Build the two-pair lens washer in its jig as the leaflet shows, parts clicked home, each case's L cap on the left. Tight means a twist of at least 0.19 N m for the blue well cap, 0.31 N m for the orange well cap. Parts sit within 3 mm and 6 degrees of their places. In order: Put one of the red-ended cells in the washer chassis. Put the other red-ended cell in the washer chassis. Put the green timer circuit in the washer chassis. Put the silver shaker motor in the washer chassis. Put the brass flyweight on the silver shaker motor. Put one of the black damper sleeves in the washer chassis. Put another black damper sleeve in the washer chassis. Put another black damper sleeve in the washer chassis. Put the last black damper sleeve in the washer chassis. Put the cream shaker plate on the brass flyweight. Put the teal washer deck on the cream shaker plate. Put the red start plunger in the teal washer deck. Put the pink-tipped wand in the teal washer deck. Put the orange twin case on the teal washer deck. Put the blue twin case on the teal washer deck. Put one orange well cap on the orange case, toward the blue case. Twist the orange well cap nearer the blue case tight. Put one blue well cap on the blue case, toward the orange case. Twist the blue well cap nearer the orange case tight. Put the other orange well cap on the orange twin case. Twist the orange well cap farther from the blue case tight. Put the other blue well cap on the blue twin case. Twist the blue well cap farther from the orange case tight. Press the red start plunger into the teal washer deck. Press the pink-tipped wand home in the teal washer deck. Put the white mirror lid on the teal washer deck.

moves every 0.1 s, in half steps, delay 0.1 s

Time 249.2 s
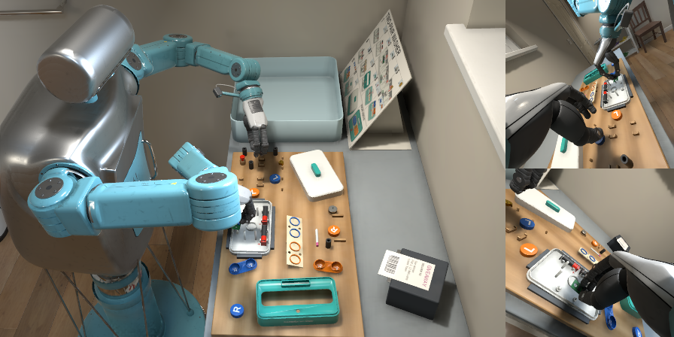C543 R481745471500600500600500492008t515534624i524556625m506558625e477667411 L493732521499597475462523590029t515476624i523431625m506431625e434698602

R502524503t501512497i498494498m500493497e502530496
R502508499t500510497i498495498m500494497
hold
Rt501510497i499495498
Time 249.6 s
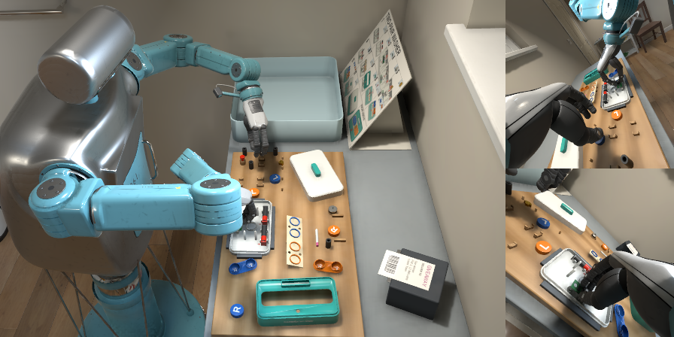C543 R481749472500600500600500495008t514534624i524556625m507558625e478671410 L493732521499597475462523590029t515476624i523431625m506431625e434698602

hold
hold
R498506501500498500500
R497510502
R497514502500498500500
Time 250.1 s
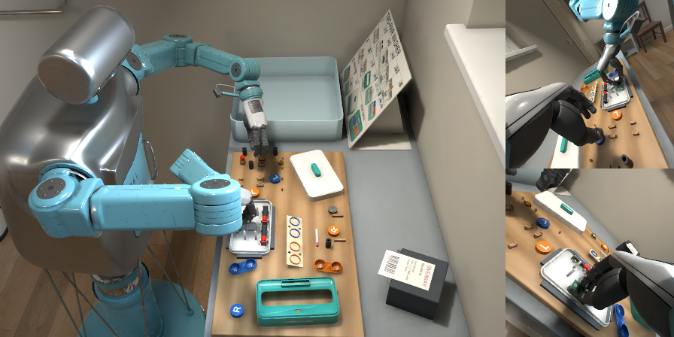C543 R481750472500600500600500496009t514533624i524556625m507558625e478672410 L493732521499597475462523590029t515476624i523431625m506431625e434698602

R498512501e499520496
R499508498e498520494
hold
hold
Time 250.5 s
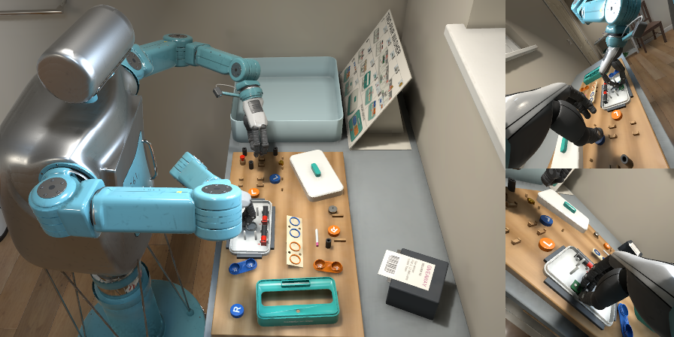C543 R481752472500600500600500496009t514534624i524556625m507558625e478675410 L493732521499597475462523590029t515476624i523431625m506431625e434698602

hold
Rt501505499i499498499m499497499
Rt501500500i500500501m500499500
Rt500499500i500501500m500501500
Rt500498500i500501500m500502500
